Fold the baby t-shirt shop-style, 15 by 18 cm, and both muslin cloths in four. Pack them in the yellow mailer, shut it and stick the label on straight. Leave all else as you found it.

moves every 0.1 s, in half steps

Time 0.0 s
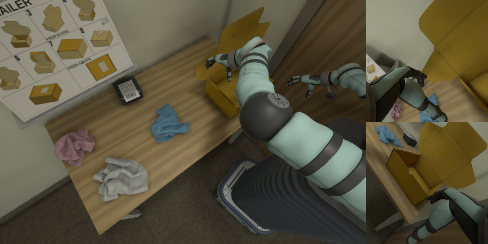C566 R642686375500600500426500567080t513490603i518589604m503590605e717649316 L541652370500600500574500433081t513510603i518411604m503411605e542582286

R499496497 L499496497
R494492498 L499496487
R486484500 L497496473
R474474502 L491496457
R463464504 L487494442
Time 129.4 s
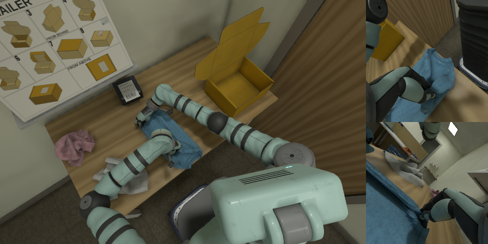C566 R456720342471593477428463441000t512534605i518543606m503544607e543677326 L495713305471593478427463442000t514469605i518458605m504462604e439667251

R510502502493498507500 L516510511494518508500
R511504505493498507500 L518514510494518508500
R509502504494498508500 L518514510494518508500
R509500497495496507500e477462498 L515512510495516507500
R510500492e484474499 L513510506497512505500
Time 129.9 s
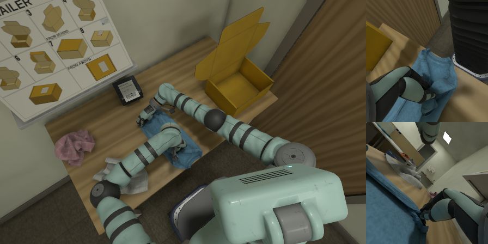C566 R458722344466589470432455442000t512535605i518543606m503542606e538670326 L498717308460589478422455457000t514469605i518458605m504462604e445667258

R509498494499500502500e496490499 L508506503498508503500
hold
L501498498502500501500
hold
hold
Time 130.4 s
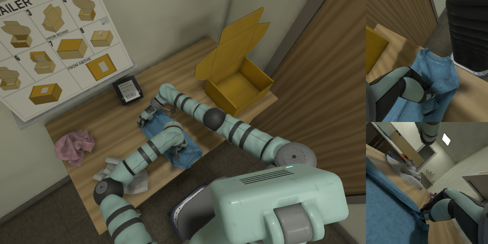C566 R458722344465589470433454442000t512535605i518543606m503542606e538669326 L499718309458588479421453460000t514469605i518458605m504462604e447668260

hold
hold
hold
R505492493e504510501
hold
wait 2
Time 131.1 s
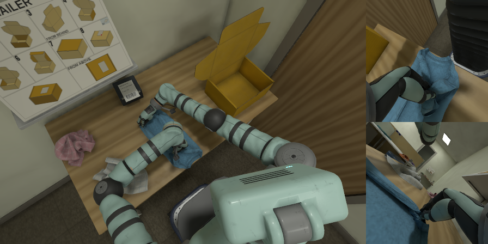C566 R458722344465589470433454442000t512535605i518543606m503542606e538670326 L499718309458588479421453460000t514469605i518458605m504462604e447668260

R506496495 L503498499499502502500
R508496496499500502500e494488501 L504500501498502503500
L504502501497502505500
R506494495 L504502501
L503500499501502503500
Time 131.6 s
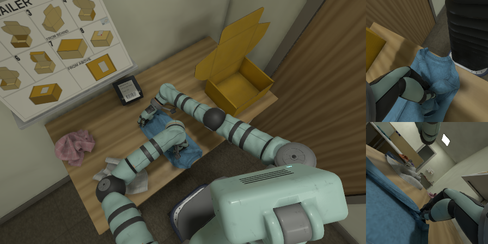C566 R459722344464588469433453442000t512535605i518543606m503542606e538669326 L500719309456587478422450462000t514469605i518458605m504462604e449667261

R506494495
hold
hold
R508494496m502485490 L503498499t505460475
R509494497t505531483i498481490m501491494 L504498501t503469484i498518490m500504496
R512494501t502507495i499499497m500505498 L508496503t500491495i500500498m500491500
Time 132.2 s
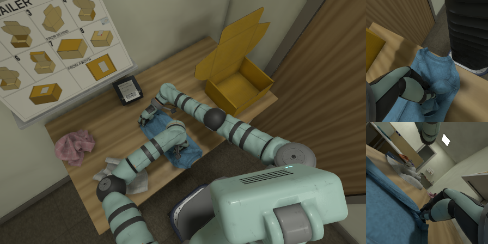C566 R459722344465588469433453442000t512535605i518543606m503541606e539670327 L500719310455586478422450463000t514469605i518458605m503462604e449667262

R512494504503500499500t501490499i500513500m501514499e498488503 L508496506t499507500i500485501m500487501
R512494504t501486499i500516500m501515499e499492504 L508496506t499511500i500483500m501482502
R513492502501500498500t501484500i500513499m501514500e509508504 L509496504t499514501i499486499m501484502
R515494503502500497500t500491500i500505499m500506500e514518505 L509496504t499508500i500495499m500492501
R515494503t500497501m500501501e514514505 L508496506t500502500
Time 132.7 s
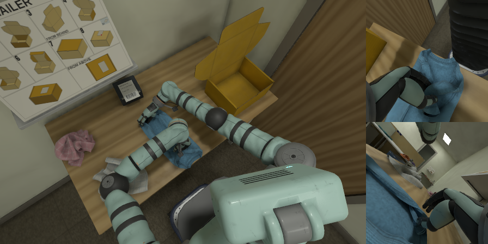C566 R461722347466589471433455441024t513521604i518558605m504558605e541671328 L502719312455586478422450463024t513479604i517442605m503442605e452667264

R514494500501500498500i500498501e511510505 L508496506i500502501m500501500
R514492500501500498500t500501500 L508496506
R513494502 L509496504i500501500
R512494504501500498500 L509496504
R512494501 L505496503
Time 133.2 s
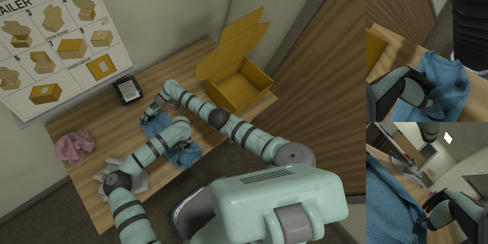C566 R464721349467590471432456441022t513522604i518557606m503557606e544674329 L504719314455586478422450463022t513478604i518444605m503443605e454667265

R508494498 L503496502
hold
hold
hold
hold
R505496493
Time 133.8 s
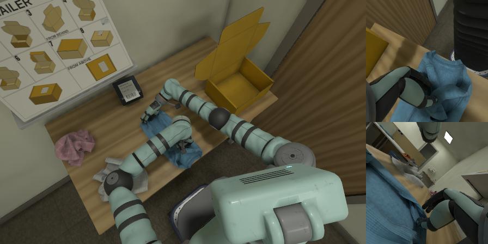C566 R465721350467590472432457441022t513522604i518556606m503557606e544674329 L505719314455586478422450463022t513478604i518443605m503443605e455666266

R506494492 L499498497
R506494492
hold
hold
R508478496504504498500 L499480497501498496500e495502497
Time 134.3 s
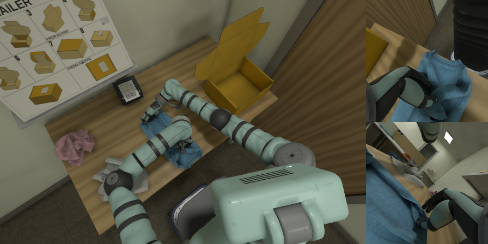C566 R465721349468590472431457441022t513522604i518556606m503557606e546676329 L505718314455587478422450462022t513478604i518443605m503443605e454667266

R514460497506506495500 L501460496503496492500
R523446499507508490500 L499446494506494492500
R529438501508512489500 L499438494505490489500
R531446497505518489500 L496448495507482490500
R531458497501522491500 L495462494509476494500
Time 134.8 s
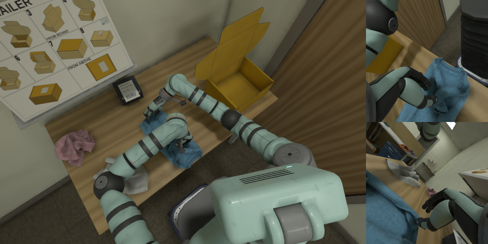C566 R472707350474595482421468448022t513522604i518556606m503557606e559684333 L505705313465591479423459451022t513478604i518443605m503443605e449661264

R533466498500524493500 L493468495509474494500
R533468498499524494500 L491470496508472496500
R532468496497524493500 L489470495509472497500
R533470494498524492500 L489472492509472497500
R533472494500524493500 L485474490508472496500
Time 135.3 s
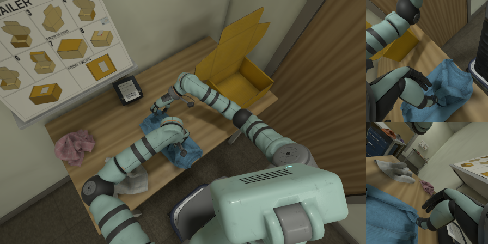C566 R481699350477597488409474468022t513522604i518556606m504557606e573687336 L502698312474594479438467429022t513478604i518443605m503443605e443657260

R535472495500524493500 L484476491508472496500e479496481
R535472495498524492500 L482476490508472496500
R533474494498524492500 L481476489508472496500
R535476492500526493500 L478478490509474497500
R537478492500526493500 L478480490509474497500
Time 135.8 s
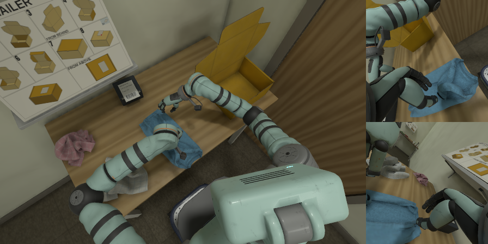C566 R491693349481598494402481492022t513522604i518556606m503557606e584686339 L497692310483597482458476412022t513478604i518443605m503443605e437654254

R537478492500524493500 L476482488508472496500
R537480492500524493500 L475482487508472496500
R538482490498524492500 L472484488509472497500
R540482489498524492500 L470484487509472497500
R540484489500526493500 L469486486508472496500
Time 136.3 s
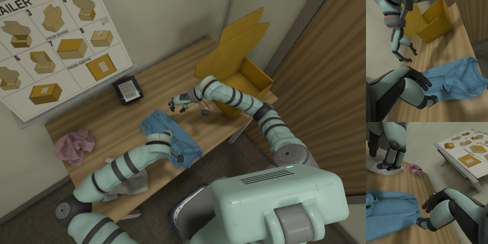C566 R502689348487599497402488516022t513522604i518556606m503557606e594683341 L490688307491599487483486403022t513478604i518443605m503443605e431651246

R540486489500526493500 L466486486508472496500
R540486489500524490500 L466488486509472497500
R541488487500524490500 L464490485509472497500
R542490485500524493500 L461492485508474496500e482504463
R544490486500524493500 L460492484508474496500e483504464
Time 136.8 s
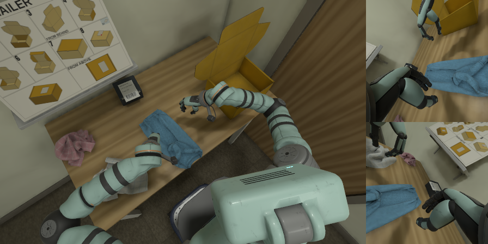C566 R514686345494600500408494539022t513522604i518556606m504557606e603677343 L480686303498600494508494401022t513478604i518443605m503443605e425649237

R545492485498524492500 L460492484508472498500e483500464
R543494484498524492500 L459494486508472498500
R535494488500520493500 L465496488507478497500
R524496490499514494500 L475498490504484498500
R512496494499508497500 L487498494503492499500
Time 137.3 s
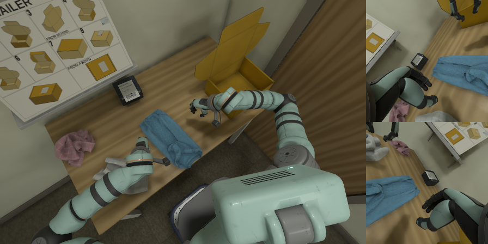C566 R523685342500600500416500555022t513522604i518556606m503557606e610670345 L471686300501600500529500404022t513478604i518443605m503443605e422649228

hold
hold
hold
R502496497
hold
R494498501t500495501i500505500m500505500 L499498504t500505500i500495500m500495500
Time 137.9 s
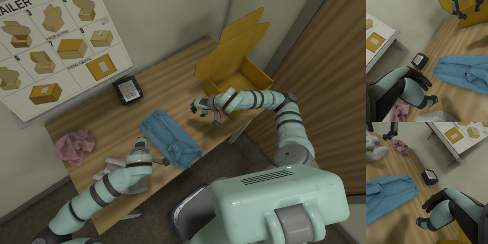C566 R523685342500600501417500555022t513522604i518556606m503557606e610669345 L470686300500600500529500404022t513478604i518443605m503443605e422649227

R480500508500498500500 L495498518
R464502517500496500500t500496500e461520504 L489502534m500496500
R452504523500494500500 L484504547
R447508524500494500500 L481508555500502500500
R445510523500494500500 L484510555
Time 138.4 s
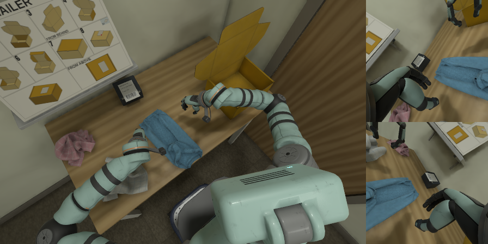C566 R513687347501600500415501552031t513518604i518561606m503562606e600672346 L467687311501600499528499404031t513483604i518439605m503439605e424651233

R448512522502494501500 L485512550
R451514522502492501500 L486512549502502501500
R452516520502492501500 L487516547
R455518520502494501500 L488520545
R457522519502494501500 L488522542
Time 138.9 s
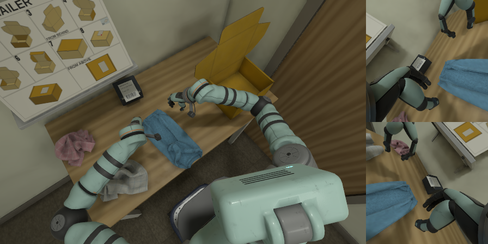C566 R500691353501600500412501547031t513517604i518561606m503562606e588676345 L463692324500600499527499404032t513483604i518439605m503439605e428656240

R459524518501494503500e462522488 L490522539503502499500
R463524515501494503500e463520487 L492524536
R464524514502494501500 L493524534502502501500
R465526512502494501500 L493526531
R468528512500494500500 L492528529500502500500
